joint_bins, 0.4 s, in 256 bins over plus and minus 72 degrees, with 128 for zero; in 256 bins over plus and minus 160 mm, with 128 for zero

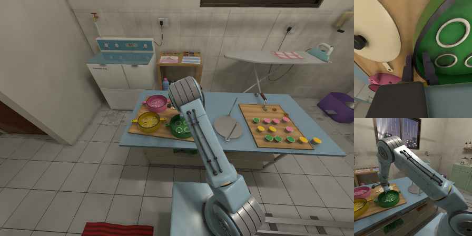R joints -34 50 -26 90 19 44 66, 633 179 43, 15 1 -99, -98 -13 -15, 18. Torso joints 468. Base. Camera 20 188 674, 67 3 -74, 4 -100 0

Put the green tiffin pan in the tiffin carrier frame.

129 129 129 128 129 127 127 64 128 128 128 128
